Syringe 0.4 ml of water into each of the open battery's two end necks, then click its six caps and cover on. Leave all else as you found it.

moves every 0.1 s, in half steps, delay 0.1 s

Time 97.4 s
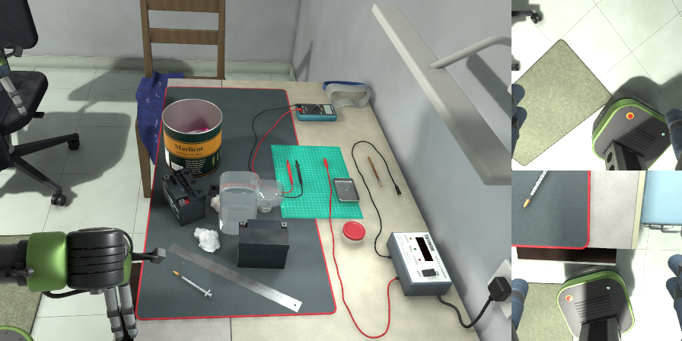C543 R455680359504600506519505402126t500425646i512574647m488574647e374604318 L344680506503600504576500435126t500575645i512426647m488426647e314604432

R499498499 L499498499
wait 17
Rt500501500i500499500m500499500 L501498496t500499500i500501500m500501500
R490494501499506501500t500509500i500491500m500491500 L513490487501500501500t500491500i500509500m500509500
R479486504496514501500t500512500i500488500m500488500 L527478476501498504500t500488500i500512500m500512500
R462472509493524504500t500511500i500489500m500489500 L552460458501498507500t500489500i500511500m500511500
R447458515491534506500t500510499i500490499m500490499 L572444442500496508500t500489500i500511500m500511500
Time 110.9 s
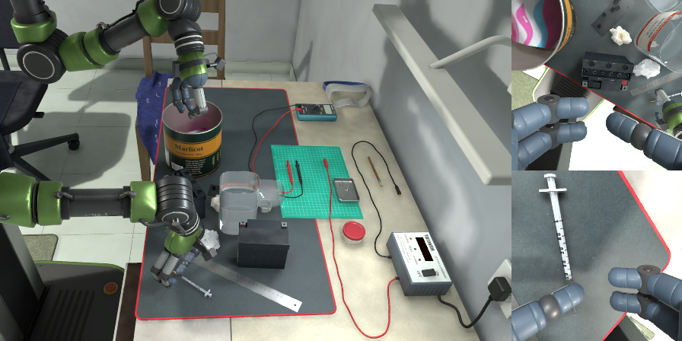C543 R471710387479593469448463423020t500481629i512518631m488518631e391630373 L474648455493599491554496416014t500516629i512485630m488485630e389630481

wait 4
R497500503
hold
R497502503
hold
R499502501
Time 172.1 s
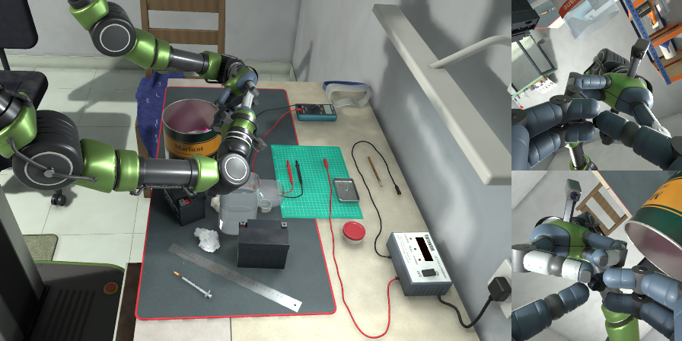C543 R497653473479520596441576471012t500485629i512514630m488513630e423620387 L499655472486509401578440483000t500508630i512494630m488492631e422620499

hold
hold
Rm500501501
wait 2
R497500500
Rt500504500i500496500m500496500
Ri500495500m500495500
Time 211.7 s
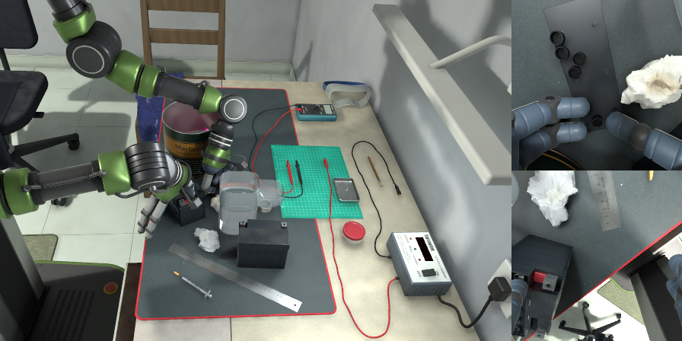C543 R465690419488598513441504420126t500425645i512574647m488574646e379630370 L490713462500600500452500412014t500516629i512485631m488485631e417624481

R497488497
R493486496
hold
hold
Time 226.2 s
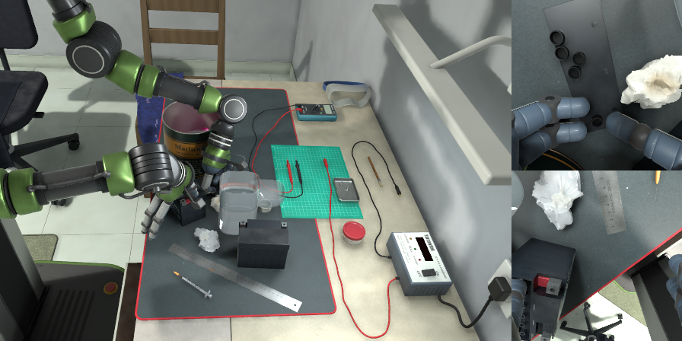C543 R467691420488598514440504420126t500423645i512574647m488574646e381630371 L490713462500600500452500412014t500516629i512485631m488485631e417624481

Rt500503501
Rt500504501
hold
Rt500504502
Rt500504502
hold
Rt500505502 Lt500496500i500504500m500504500
R496500501 Lt500495500i500505500m500505500
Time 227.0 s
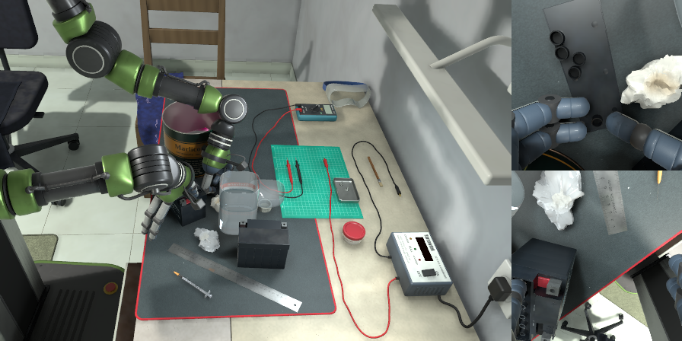C543 R467692420489598515440505420126t500424645i512574647m488574646e380630371 L490713462500600500452500412014t500516629i512486631m488485631e417624481

R496492501 Lt500495500i500505500m500505500
R496482501t500505502 Lt500495500i500505500m500505500
R497470500t500507501i500496500m500495500 Lt500495500i500505500m500505500
R497458500t500512500i500488500m500487500 Lt500495500i500505500m500505500
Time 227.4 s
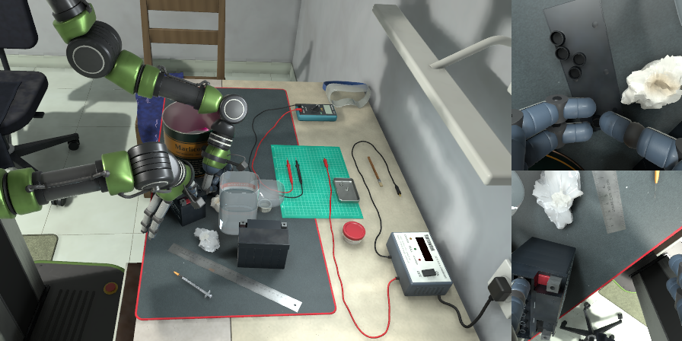C543 R467690420488598514440504420126t500428646i512574647m488574646e380630371 L490713462500600500452500412002t500510629i512491631m488491631e417624481

R499450501i500488500m500488500 Lt500499500i500501500m500501500
R499446501t500510499i500489500m500488500 Lt500498498i500501499m500502498
R497448503t500510499i500489499m500488500 Lt500498497m500503497
R499462501t500511500i500489500m500488500 L499500501t500496498i500502499m500504498
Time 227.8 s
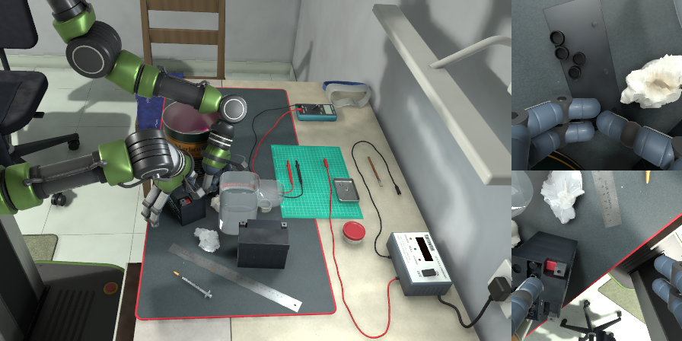C543 R467683420488598513440504420102t500440646i512560647m488559647e380630371 L490713462500600500452500412000t500509629i512494630m488491631e417624481

R497478503t500511500i500489500m500488500 Li500502499
Rt500512497i500488498m500488496
Rt500511493i500488494m500488491
Rt500512487i500488489m500487485 Lm500505497
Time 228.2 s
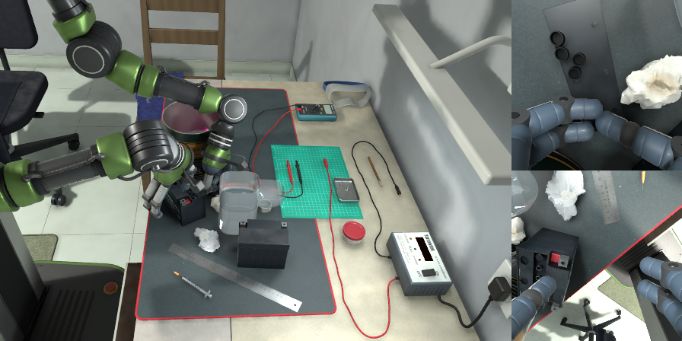C543 R467679420488598513440503420073t500455644i512546646m488543645e380630371 L490713462500600500452500412000t500508629i512496630m488491631e417624481

Rt500512487i500487486m500488488
Rt500512490i500489489m500489492
Rt500511495i500489494m500490497
Rt500510498i500490498m500490499
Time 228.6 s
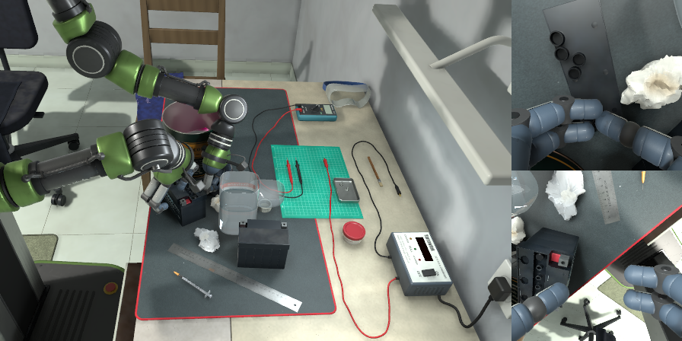C543 R467679420488598513440503420043t500469631i512530631m488528631e380630371 L490713462500600500452500412000t500508629i512496629m488491631e417624481

Rt500513500i500488500m500488500
Rt500501500i500499500m500499500
Rt500503498i500498499m500498499
Rt500504500i500496500m500496500
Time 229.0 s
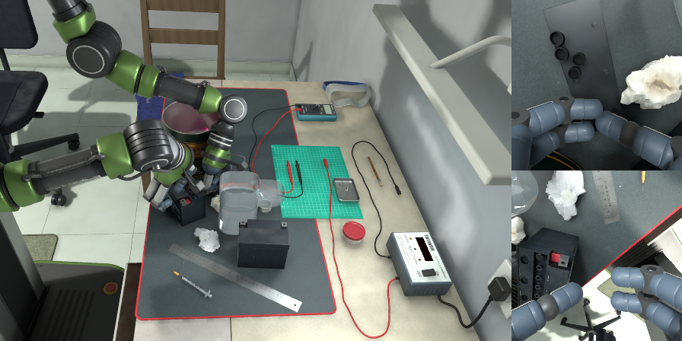C543 R467679420488598513440503420025t500479630i512521631m488519631e380630371 L490713462500600500452500412000t500508629i512496629m488491631e417624481

Rt500505500i500495500m500495500
Rt500504500i500495500
Ri500499500m500499500
Rt500503498i500498499m500498499
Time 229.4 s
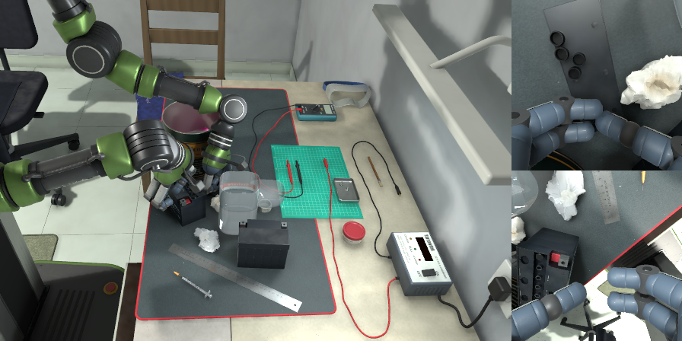C543 R467679420488598513440503420016t500483629i512517630m488515630e380630371 L490713462500600500452500412000t500508629i512496629m488491631e417624481

Rt500501500i500499500m500499500
Rt500502499i500498499m500498499
Rt500499501i500499500m500500501
hold
Ri500500501 L499496501
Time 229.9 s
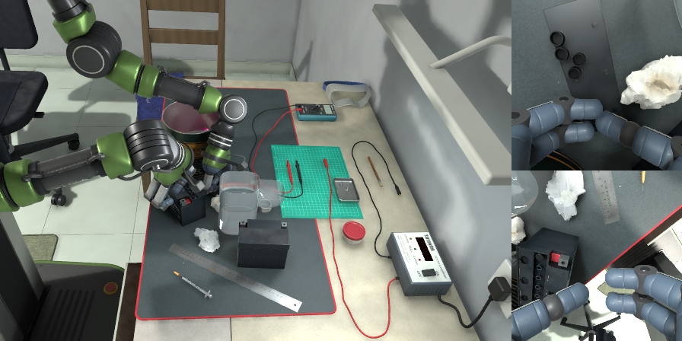C543 R467679420488598513440503420013t500485628i512515630m488514630e380630371 L490713462500600500452500412000t500508629i512496629m488491631e417624481

L497488503
L497478503
L497470503
L499458501499498501500
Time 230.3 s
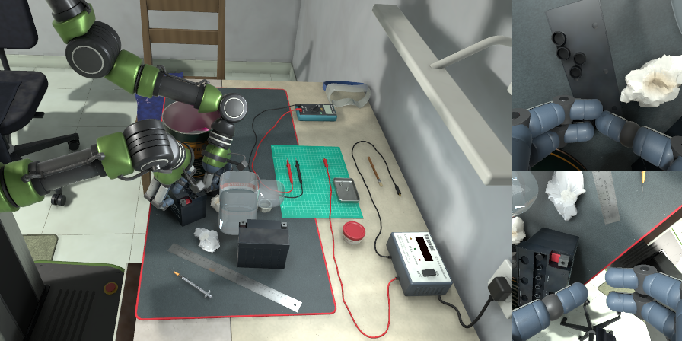C543 R467679420488598513440503420014t500484629i512515631m488515631e380630371 L490712462500600500452501412000t500508629i512496629m488491631e417624481

L496442501497496503500
L497426503493490507500
L497422503487482513500
R499498504501498501500 L500424503481472518500
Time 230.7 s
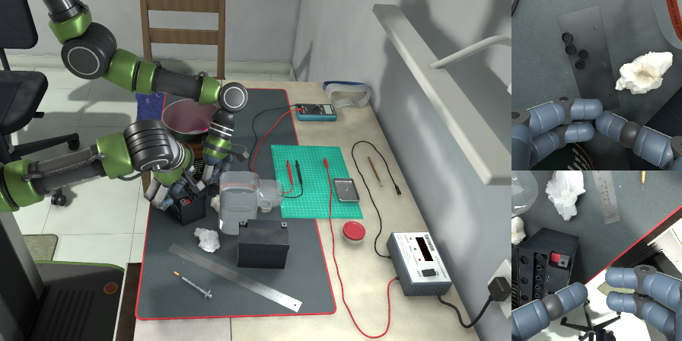C543 R467679420488598513440503420014t500484629i512515631m488515631e380630371 L490704462499600499454499411000t500508629i512496629m488491631e414625481

R503498511506496503500 L499426504478466521500
R507496524513492504500 L501428504476464524500
R512494538521488505500 L501428504474464525500
R516490551531484506500 L501428504473464526500
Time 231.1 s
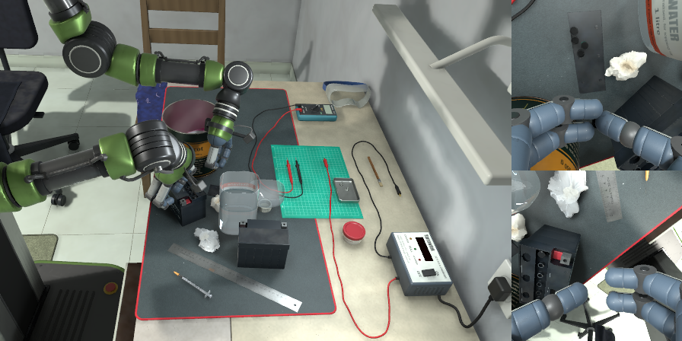C543 R467679421486598516442505419014t500484629i512515631m488515631e382630371 L490692462490599488470485406000t500508629i512496629m488491631e414625483

R519486560538482508500 L503430506473464526500
R523482564542480509500 L503432506474464528500
R524478565545482509500 L503436506474466528500
R526476564547484508500 L503438506473468526500
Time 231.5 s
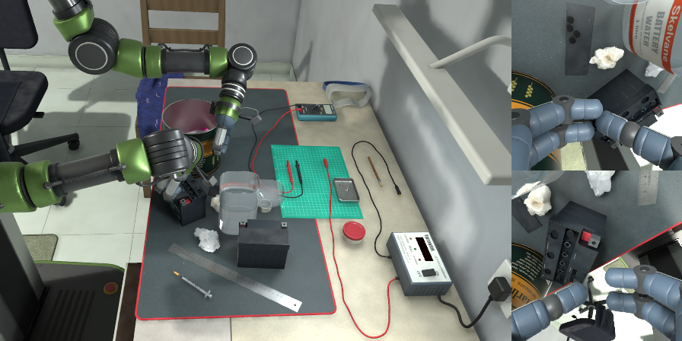C543 R470677430480593531449518416014t500484629i512515631m488515631e388630373 L490680462480593470492468405000t500508630i512496629m488491631e416624486

R527472563548488506500 L504442507471468528500
R529470561549492505500 L506446509470468526500
R532466561549494505500 L507450510470468526500
R534464559549498505500 L507454510468470528500
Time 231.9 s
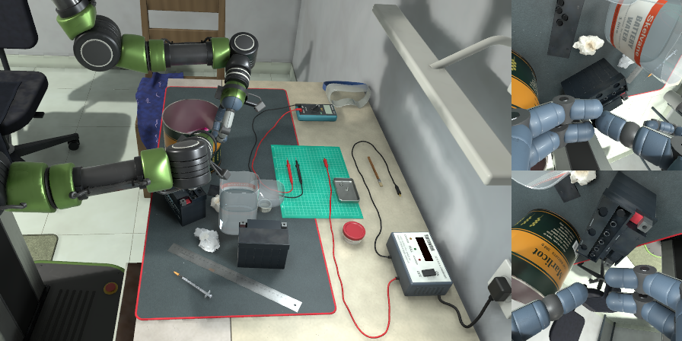C543 R474672440473581552455537419014t500484629i512515631m488515631e397629375 L491671462474584453514455412000t500508630i512496629m488491631e417624488

R537462556548500504500 L508458511468470528500
R539462554548504504500 L507462513468472528500
R542458552548508504500 L508466514467472526500
R544458549548512504500 L510470516466474528500
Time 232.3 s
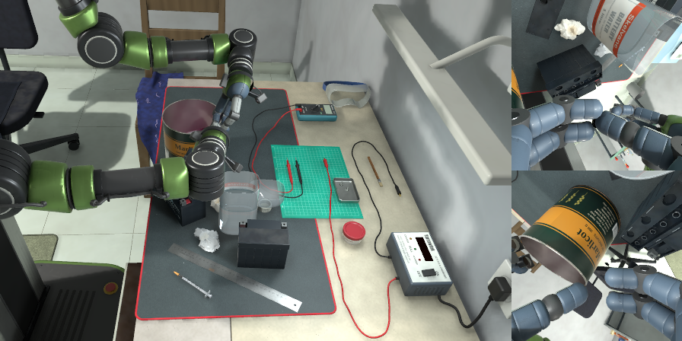C543 R480666450470564571454556431014t500484629i512515631m488515631e405627377 L493663463472571435536445425000t500508630i512496629m488491631e418623491

R546458545548514504500 L510474519464474526500
R550458540548518504500 L511478520464476526500
R552458536547520505500 L510482521463476525500
R550458535542522506500 L511486523461476526500
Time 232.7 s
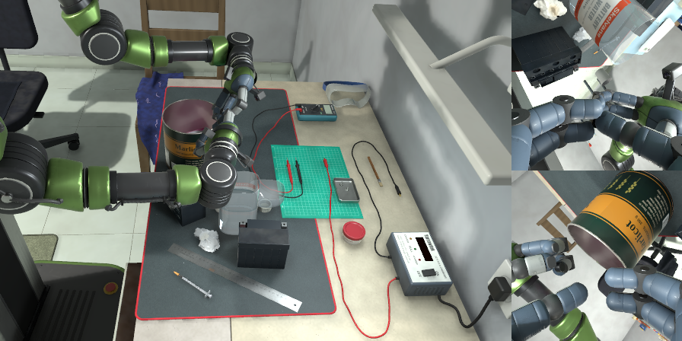C543 R488659457474542587449571451014t500484629i512515631m488515631e411625379 L494659465473552419554439442000t500508630i512496629m488491631e419623494

R546464533538524505500 L511490526460478525500
R536472535532520505500 L512492527461478523500
R522482540 L511492528460480522500
R511492543511508500500 L509494527464482521500
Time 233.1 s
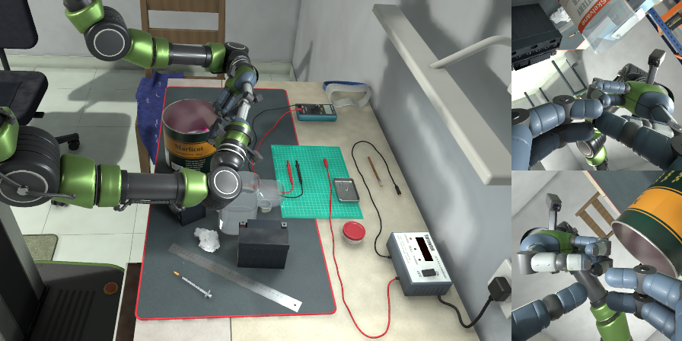C543 R496653463484521597442577474014t500484629i512515631m488515631e416623382 L497656468478530407568437463000t500508630i512496629m488491631e420621497

R502498534 L507496524469484516500
L504498518479488512500
L503498511487492507500
hold
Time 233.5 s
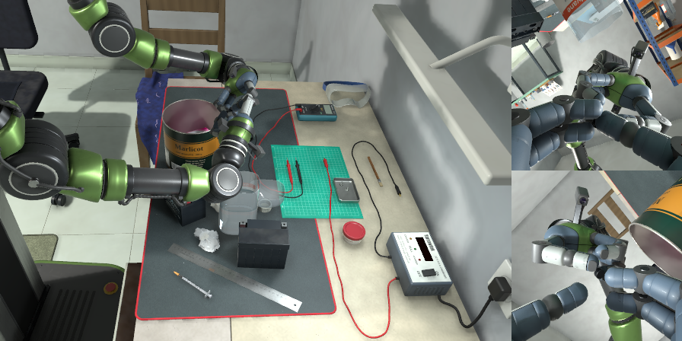C543 R498652468487516598441578480014t500484629i512515631m488515631e418622384 L499655472484511402577439481000t500508630i512496629m488491631e422620499

hold
hold
R496500507497494503500
R496500513493490504500
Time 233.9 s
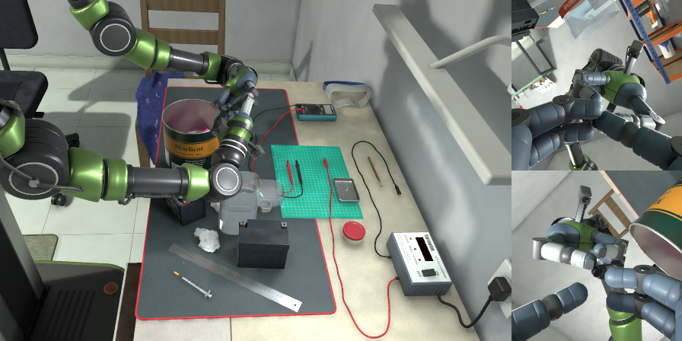C543 R498652468488516598441578480014t500484629i512515631m488515631e418622384 L499655472486509401578440484000t500508630i512496629m488491631e422620499

R495500518490486504500
R495500521490486504500
R494502523
R491504522
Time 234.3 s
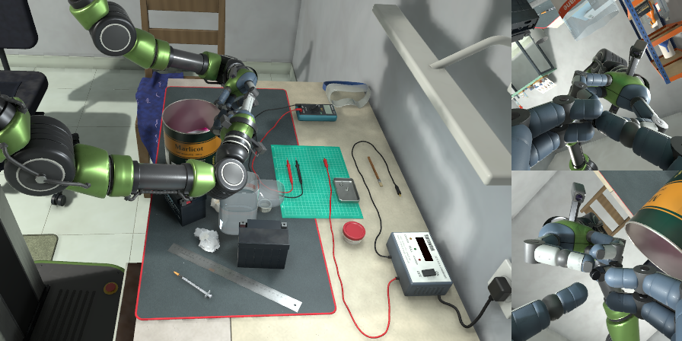C543 R497652470481519596441576473014t500484629i512515631m488515631e421621385 L499655472486509401578440484000t500508630i512496629m488491631e422620499

R493502521
R494502517
hold
hold
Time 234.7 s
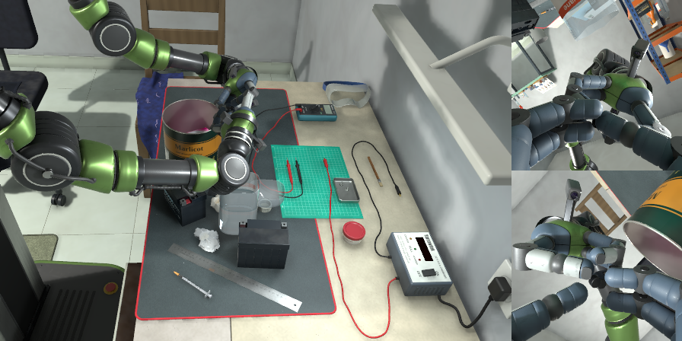C543 R497653473479521596441575471014t500484629i512515631m488515631e422620387 L499655472486509401578440484000t500508630i512496629m488491631e422620499

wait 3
R496498501
hold
hold
R496500501
hold
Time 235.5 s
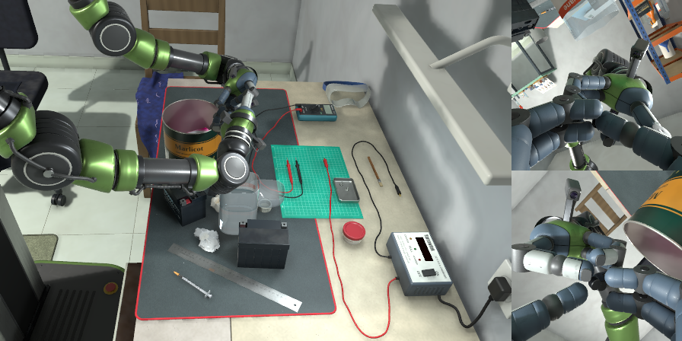C543 R496653474479521596441575471014t500484629i512515631m488515631e422620387 L499655472486509401578440484000t500508630i512496629m488491631e422620499

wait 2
Rt500504501i500496500m500495500
Ri500495500
Rt500505500i500495500
Rt500502499i500498499m500498499
hold
